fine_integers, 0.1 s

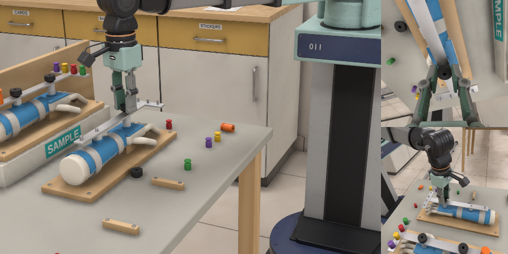R 670 -358 103, 0 0 -100, -30 -95 0, 24. Camera 1678 291 516, -84 -41 -37, -43 90 -2
66992,-35834,10333,31040,-4792,-27,2439

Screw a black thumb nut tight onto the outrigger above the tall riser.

66964,-35740,10233,31056,-4690,-27,3456
